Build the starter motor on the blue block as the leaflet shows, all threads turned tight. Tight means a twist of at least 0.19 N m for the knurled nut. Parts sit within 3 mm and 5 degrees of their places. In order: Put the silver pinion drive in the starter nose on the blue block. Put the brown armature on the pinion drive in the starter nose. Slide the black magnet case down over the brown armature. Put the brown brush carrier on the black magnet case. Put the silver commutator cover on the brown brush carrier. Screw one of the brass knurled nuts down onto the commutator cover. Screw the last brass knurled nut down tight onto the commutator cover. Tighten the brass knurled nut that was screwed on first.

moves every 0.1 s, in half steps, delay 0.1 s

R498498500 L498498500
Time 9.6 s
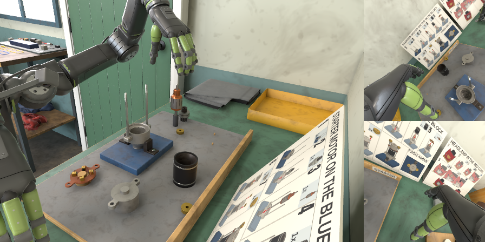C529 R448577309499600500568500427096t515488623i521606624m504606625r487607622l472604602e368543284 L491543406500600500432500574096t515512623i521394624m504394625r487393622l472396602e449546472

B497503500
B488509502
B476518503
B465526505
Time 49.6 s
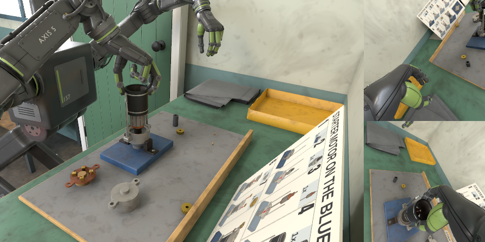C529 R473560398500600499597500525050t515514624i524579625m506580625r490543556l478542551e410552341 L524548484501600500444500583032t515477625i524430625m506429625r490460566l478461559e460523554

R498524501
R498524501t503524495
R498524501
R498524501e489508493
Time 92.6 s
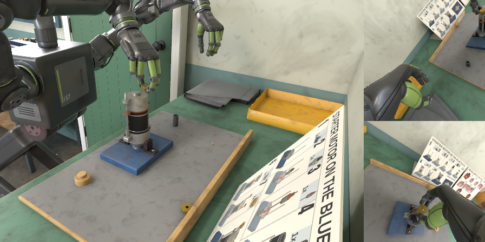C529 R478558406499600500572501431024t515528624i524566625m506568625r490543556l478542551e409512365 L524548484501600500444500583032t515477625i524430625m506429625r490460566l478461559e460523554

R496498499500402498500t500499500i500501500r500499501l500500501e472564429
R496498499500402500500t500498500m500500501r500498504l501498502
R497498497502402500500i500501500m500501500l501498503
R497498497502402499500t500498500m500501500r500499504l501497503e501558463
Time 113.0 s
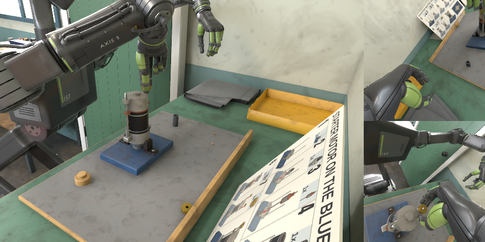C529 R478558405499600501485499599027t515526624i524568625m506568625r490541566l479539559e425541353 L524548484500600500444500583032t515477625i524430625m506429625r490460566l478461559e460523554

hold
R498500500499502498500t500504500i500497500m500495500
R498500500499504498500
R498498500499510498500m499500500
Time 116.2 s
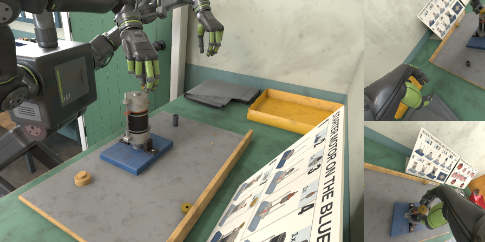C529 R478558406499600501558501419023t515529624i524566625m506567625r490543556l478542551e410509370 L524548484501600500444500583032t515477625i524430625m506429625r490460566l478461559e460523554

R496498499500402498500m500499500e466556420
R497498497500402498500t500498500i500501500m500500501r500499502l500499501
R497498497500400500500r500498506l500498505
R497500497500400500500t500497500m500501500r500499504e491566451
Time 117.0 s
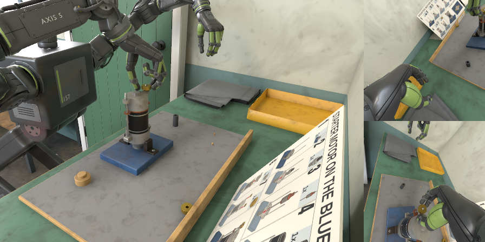C529 R478558406499600501586501552027t515525624i524568625m506568625r490540562l478539556e404534345 L524548484501600500444500583032t515477625i524430625m506429625r490460566l478461559e460523554

R500498500500402498500
R498498500500400498500l500500502
R498500500500400498500r500501501e573514538
R500500500500408498500r500501501
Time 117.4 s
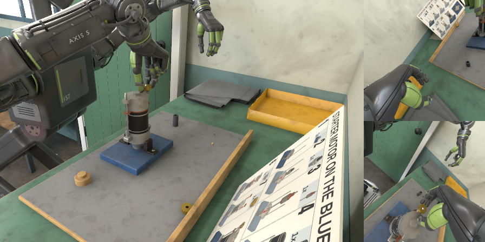C529 R478558405499600501528500596028t515525624i523568625m506568625r490539564l479539558e415540347 L524548484501600500444500583032t515477625i524430625m506429625r490460566l478461559e460523554

R500498502500442500500r500501501l500500501
hold
R496498499498498500500
hold
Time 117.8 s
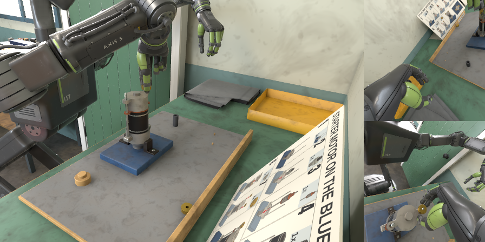C529 R478558406499600501483499599028t515525624i523568625m506568625r490540566l478539559e425542354 L524548484500600500444500583032t515477625i524430625m506429625r490460566l478461559e460523554

hold
hold
R498500500499502498500t500503500i500496500m500496500
R498500500499504498500
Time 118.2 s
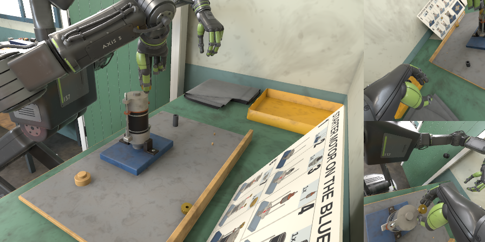C529 R478558405499600501484499599028t515525624i523568625m506568625r490540566l478539560e425541354 L524548484501600500444500583032t515477625i524430625m506429625r490460566l478461559e460523554

R498498500500508498500i500496500m500496500
R496498499500518500500t500503501i500501500m500501500
R496498499500550500500i500501500e459492474
R496498499500582500500t500503500
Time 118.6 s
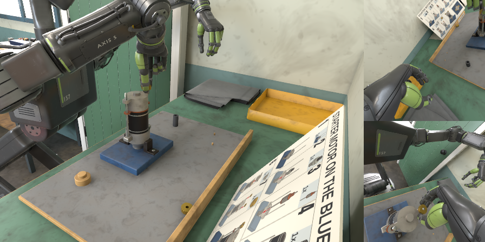C529 R478559406500600500496500600022t515529624i524566625m506566625r490540566l478539560e423542352 L524548484500600500444500583032t515477625i524430625m506429625r490460566l478461559e460523554

R494498499500596498500i500497499m500498499
R496498501500598498500t501508498i500494499m500494499r500500498l501500498e430478473
R498496501502598499500t501514496i499491498m500491498r500500497
R500496502502600499500t502515495i498491498m500491497r500500497l501500497
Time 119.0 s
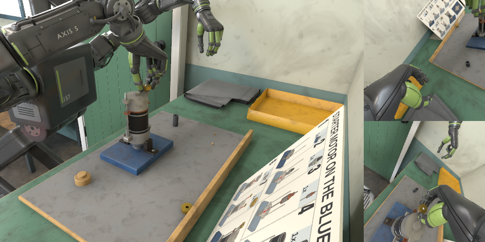C529 R477559406500600499562501578019t515532624i524565625m506566625r490540565l479539559e409538345 L523548484501600500444500583032t515477625i524430625m506429625r490460566l478461559e460523554

R500498502502600500500t502516495i498491498m500491497r500500497e465452510
R498496501502600500500t501511497i499494499m500494498r500500497l500500498
R500496502500598500500r500500497l500500498
R500498502500600500500r500500497l500500498e506434551
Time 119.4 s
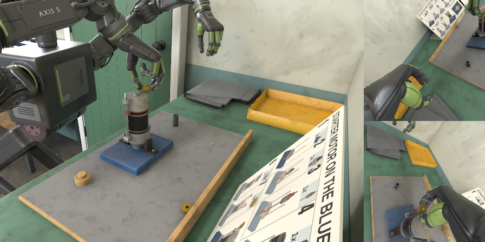C529 R477559406500600500599500515018t516532624i524565626m506565625r490540561l479540556e401528347 L524548484501600500444500583032t515477625i524430625m506429625r490460566l478461559e460523554

R500498502500600500500i499494498r500501497l500501498
R500498500500600500500e525432576
R500498500502598500500r500501498l500501498
R500498500502600499500
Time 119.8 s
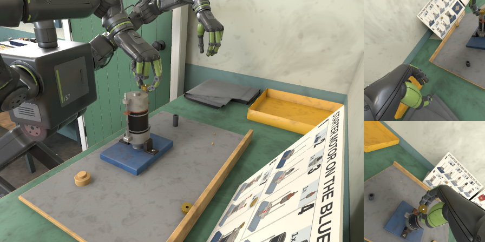C529 R478559406500600500583500444018t515532624i524564625m506565625r490541558l479541553e405514360 L524548484500600500444500583032t515477625i524430625m506429625r490460566l478461559e460523554

R500498498500600498500t500512496r499501499l500501498e541460588
R500498498500592500500
R498498500500556500500t501515495m500493497r500501499
R497498497500520500500t502516495i499494498r500502499
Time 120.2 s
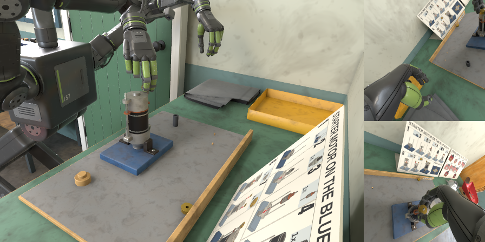C529 R478559407500600500528500404017t514532624i524563625m506565625r490542557l478542551e413506378 L524548484500600500444500583032t515477625i524430625m506429625r490460566l478461559e460523554

hold
Rt503516495m499492497
Rt502513496i499495499m499494498
Rt500504499i500498500m500498500
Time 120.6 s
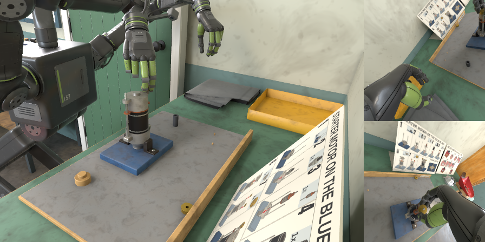C529 R478559407500600500524500403017t515532624i524563625m506565625r490543556l478542551e414505380 L524548484501600500444500583032t515477625i524430625m506429625r490460566l478461559e460523554

R497496497t499499500i500501500m501501500
Rt499497500i500503500m501503500
Rt500496500i500505500m500505500
R498498500t500494500i500505500r500499502l500498504
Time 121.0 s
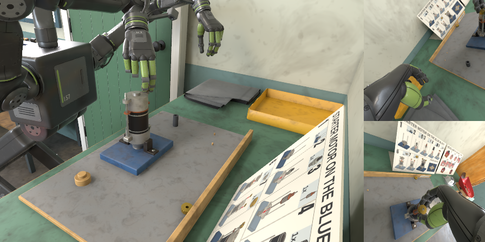C529 R478558406500600500524500403023t514529624i524566625m507567625r490543556l478542551e414505380 L524548484501600500444500583032t515477625i524430625m506429625r490460566l478461559e460523554

Rt501495500i499503500m499502500r500498506l500499503
Rt501497500r500498504l501498506
R498496500r500497504l501500503
R498488500r500498504l500500503
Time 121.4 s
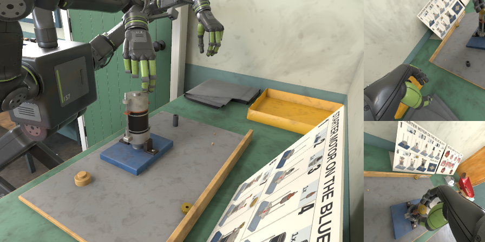C529 R478558406500600500525500403031t515524624i524569625m506570626r490541561l478540556e414505380 L524548484501600500444500583032t515477625i524430625m506429625r490460566l478461559e460523554

R496480499l500500502
R496476499l500499503
R496476499500492500500r500501501l501500501
R499486498500458500500r500501501l501500501
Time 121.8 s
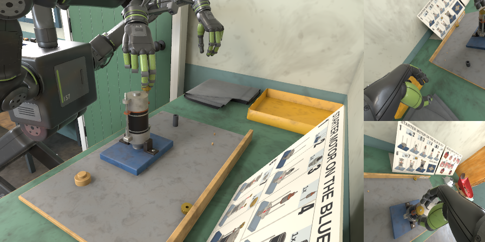C529 R478554407500600500525500403031t515523624i523569625m506570626r490539564l478539559e414505381 L524548484500600500444500583032t515477625i524430625m506429625r490460566l478461559e460523554

R499494498500422500500r500501501e464516438
R497498497500406500500
R496498499500402500500r500500501
R498498500500402500500e468552418
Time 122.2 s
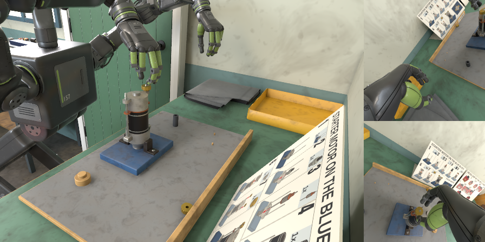C529 R478553407500600500574500433031t515523624i523569625m506570625r490540565l479539560e407508369 L524548484501600500444500583032t515477625i524430625m506429625r490460566l478461559e460523554

R499498498500402498500
R496498499500402498500
R497498497498408500500e492560447
R503498486498438500500
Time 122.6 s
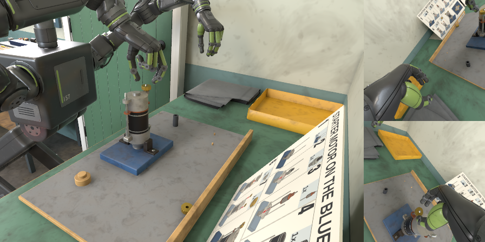C529 R478553406500600500600500500031t515523624i523569625m506570625r490540566l479539560e402521353 L524548484501600500444500583032t515477625i524430625m506429625r490460566l478461559e460523554

R510498474499470498500
R517500455499478498500
R525500438497474497500
R530502427495472497500
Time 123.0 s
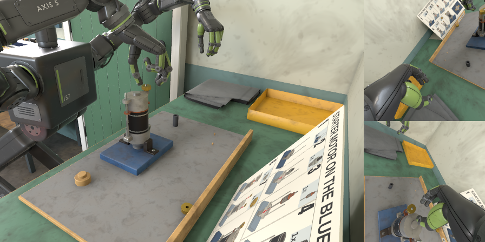C529 R481553399501600499596499528031t515523624i523569625m506570625r490540566l479539560e402529347 L524548484501600500444500583032t515477625i524430625m506429625r490460566l478461559e460523554

R531508421495468497500
R531518423495466497500e503530486
R530526427495466495500
R529536433495466495500
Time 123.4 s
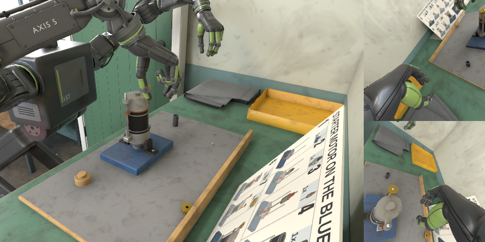C529 R489556382504600496587498550031t515523624i523569625m506570625r490540566l479539560e403536343 L524548484501600500444500583032t515477625i524430625m506429625r490460566l478461559e460523554

R526544434495466497500
R526552436495466497500
R525556440495468497500
R525558440493466496500
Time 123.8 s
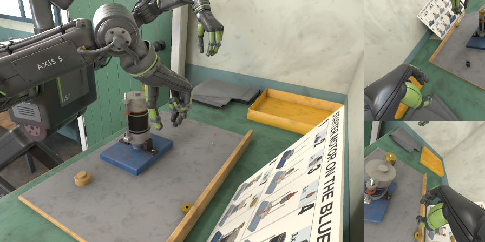C529 R495567367508600495571498570031t515523624i523569625m506570625r490540566l479539560e406544341 L524548484501600500444500583032t515477625i524430625m506429625r490460566l478461559e460523554

R525558438493466494500
R527556441495466495500
R525558440495466497500e548520522
R524554444495468497500
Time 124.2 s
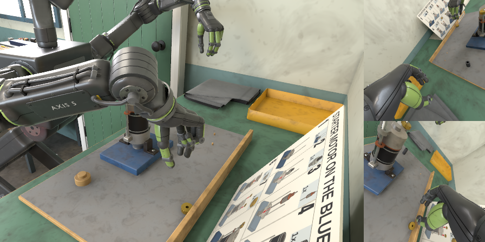C529 R501580354512599495551498586031t515523624i523569625m506570625r490540566l479539560e413551343 L524548484501600500444500583032t515477625i524430625m506429625r490460566l478461559e460523554

R520548449495472497500
R511540470497482497500
R505532487
R499516496498498500500
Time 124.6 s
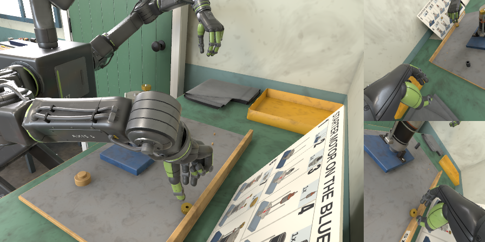C529 R505591345515599495535499594031t515523624i523569625m506570625r490540566l479539560e424555349 L524548484500600500444500583032t515477625i524430625m506429625r490460566l478461559e460523554

hold
R498496501498500500500
hold
R500500502t500499500i500501500m500501500
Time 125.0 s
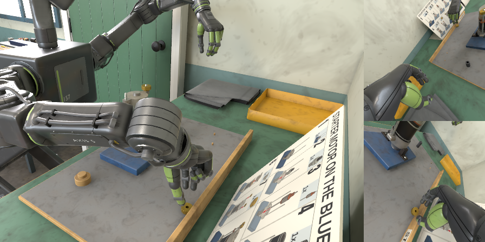C529 R505592344515599494535500594031t515523624i523569625m506570625r490540566l479539560e425556349 L524548484501600500444500583032t515477625i524430625m506429625r490460566l478461559e460523554

R500508502
R497518503499498498500
R497530503
R498536501500498500500
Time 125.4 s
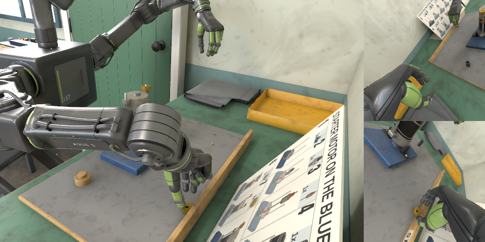C529 R505596345516598493534501594033t515523624i524570625m506571626r490540566l479539560e424558348 L524548484501600500444500583032t515477625i524430625m506429625r490460566l478461559e460523554

R500534502500498500500
R500524502
R498512501
hold
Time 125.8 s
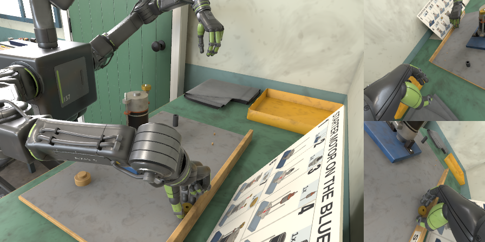C529 R505602345516598494533501594033t515523624i524570625m506571626r490540566l479539560e423561347 L524548484501600500444500583032t515477625i524430625m506429625r490460566l478461559e460523554

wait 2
Rt500505500i500495500m500495500
hold
Rt500505500i500495500m500494500
Rt500504500i500495500m500494500
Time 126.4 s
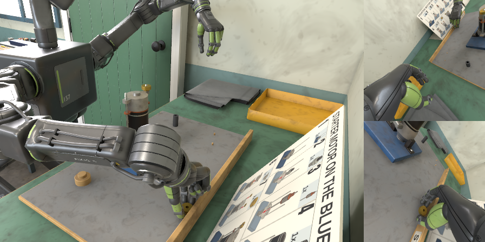C529 R505603345516598494533501594026t515526624i523567625m506567626r490540566l479539560e423562347 L524548484501600500444500583032t515477625i524430625m506429625r490460566l478461559e460523554

Rt500504500i500496500
Rt500501500i500499500m500499499
Rt500506498i500499499m500497498r500500499l500500499
Rt501512496i499497498m500494497r500500497l500500497
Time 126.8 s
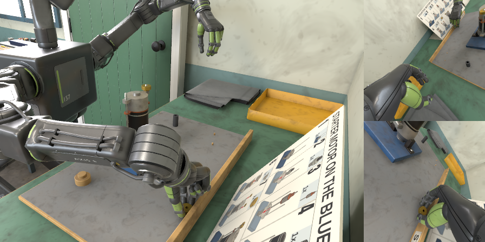C529 R505603345516598494533501594020t515528625i524563625m506564626r490540566l479539560e423562347 L524548484501600500444500583032t515477625i524430625m506429625r490460566l478461559e460523554

Rt501514496i499495498m500493497
Rt500512497m500492497r500500497l501500497
Rt500507499i500498500m500493498r500500497l501501498
Rr500500497l501501498
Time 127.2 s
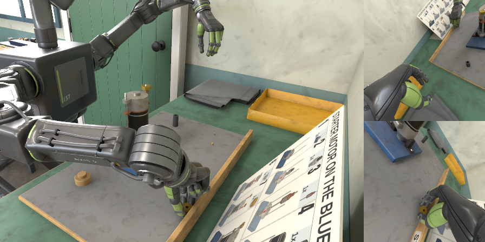C529 R505603345516598494533501594017t516531624i523561624m506565625r490540563l479539557e423562347 L524548484501600500444500583032t515477625i524430625m506429625r490460566l478461559e460523554

Rt500507498r500500497l500500498
Rr500500497l500500498
hold
R498488501i500499500r500501498l500501498
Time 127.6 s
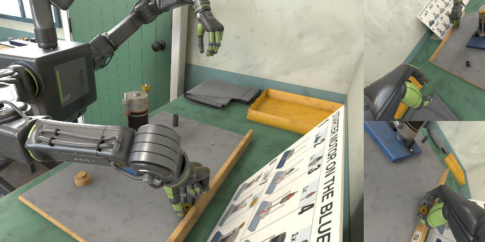C529 R505603345516598494533501594017t516530624i523561625m506564626r490540559l479540554e423562347 L524548484501600500444500583032t515477625i524430625m506429625r490460566l478461559e460523554

R495472503
R489452512e488474497
R476432523500496500500r499501499l500501499e480464491
R465418535500492500500
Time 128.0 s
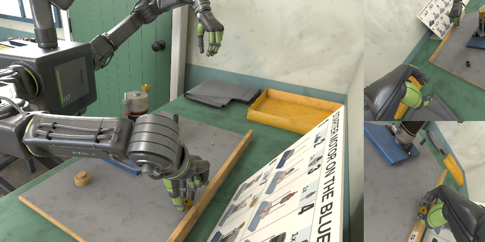C529 R505597346516598494533501594017t516530624i523561625m506564626r491540557l479541552e422559346 L524548484500600500444500583032t515477625i524430625m506429625r490460566l478461559e460523554

R459414544500492500500
R456414547500492500500r500502499
R455414549502490500500
R457414549502490500500t500509497i500498499m500493497e484466500
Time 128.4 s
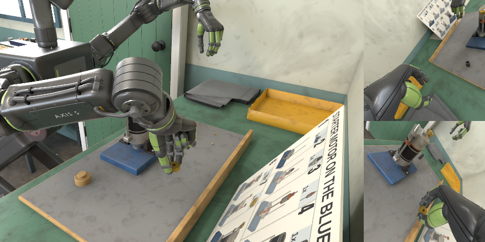C529 R497579354517598494528501596017t516530624i523561625m506564626r490542556l478542551e415552343 L524548484501600500444500583032t515477625i524430625m506429625r490460566l478461559e460523554

R455414549500490500500t500511497m500492497e483462502
R452416552500490500500t499509497m500493497e481464504
R450422556502490500500t499507498i500499500
R444434561501490502500
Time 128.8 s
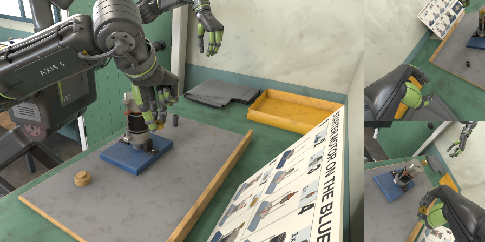C529 R487561365518598496520501598017t515530624i524560624m507564626r490543556l478542551e410544343 L524548484500600500444500583032t515477625i524430625m506429625r490460566l478461559e460523554

R438448567502490500500
R435468573500490500500t500508498
R435486573500492500500t500510497i499499499e470496489
R447500559502494500500t501511497i499498499m499492497e474500490
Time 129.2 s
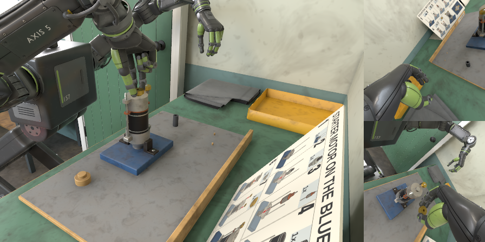C529 R474550379518598497513500599017t515530624i524560625m507564625r490543556l478542551e405541342 L524548484501600500444500583032t515477625i524430625m506429625r490460566l478461559e460523554

R466510537502496500500t501512497
R483512519t501510498
R494504507502498500500t500507498i500499500m500494497
hold
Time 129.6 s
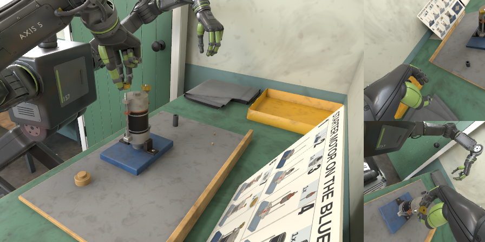C529 R466552389518598498510500600016t516531624i523560624m506564626r490543556l478542551e401542340 L524548484501600500444500583032t515477625i524430625m506429625r490460566l478461559e460523554

Rm500494498
hold
hold
R500500502
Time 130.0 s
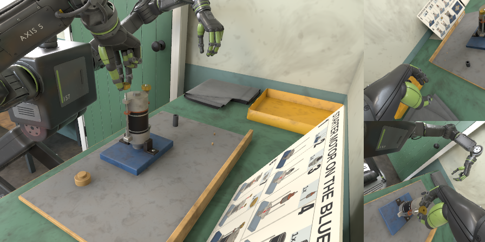C529 R466552389517598499509500600017t516530624i523561624m506564625r490543556l478542551e401542340 L524548484501600500444500583032t515477625i524430625m506429625r490460566l478461559e460523554

R500506502
R500516502
R498522500
R498524500
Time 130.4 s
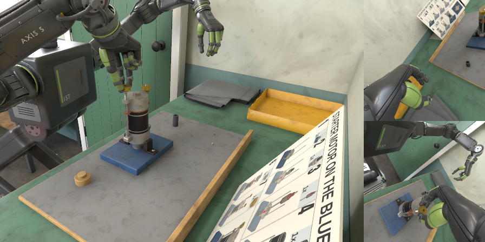C529 R467554389517598499509500600017t516530624i523561625m506564626r490543556l478542551e401543340 L524548484501600500444500583032t515477625i524430625m506429625r490460566l478461559e460523554

R498518501
hold
hold
Rt500505499i500499500m500495498
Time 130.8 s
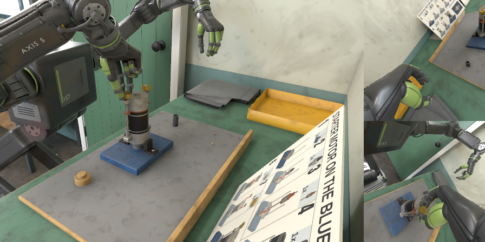C529 R467557389517598499509499600017t515530624i523560624m506564626r490543556l478542551e400545339 L524548484501600500444500583032t515477625i524430625m506429625r490460566l478461559e460523554

Rt500502500i500499500m500498500
Rt500499500i500501500m500501500
Rt500497500i500504500m500503500
Rm500503500
hold
Ri500503500m500502500r500499502l500499502
Rt500499500i500503500r500499504l500498503
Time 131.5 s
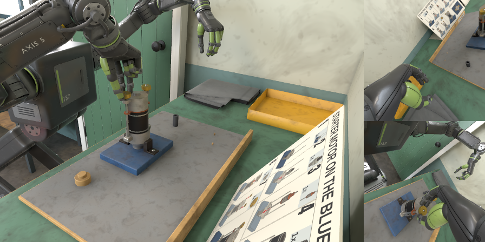C529 R467558389517598499509500600024t515527624i524564625m506568626r490543556l478542551e400545339 L524548484501600500444500583032t515477625i524430625m506429625r490460566l478461559e460523554

Rr500497505l501498506
R500498500499500504500i500502501r500499506l500500504
R502500499500500510500r500500504l500500503
R504502499500500516500m500499499r500501503l500500502
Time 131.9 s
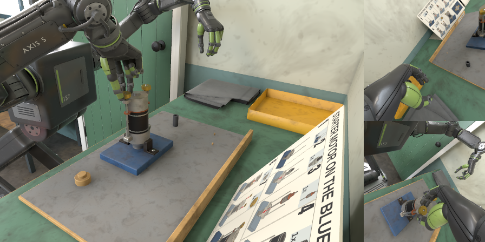C529 R467558389515599499509500600027t515526624i524568625m506569626r490540563l478540557e400545339 L524548484501600500444500583032t515477625i524430625m506429625r490460566l478461559e460523554

R505502497501500521500r500500502
R504500499502500519500
R502500499501498513500r500499501l501499501
R500500500501482506500r500500501e520492511
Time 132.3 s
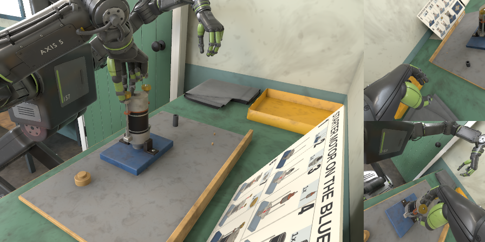C529 R468558388502600500509500600027t515526624i524568626m506568625r490541565l478540558e406544342 L524548484500600500444500583032t515477625i524430625m506429625r490460566l478461559e460523554

R498498501500468502500r500500501
R500496502498476500500
R500498502500490500500
hold
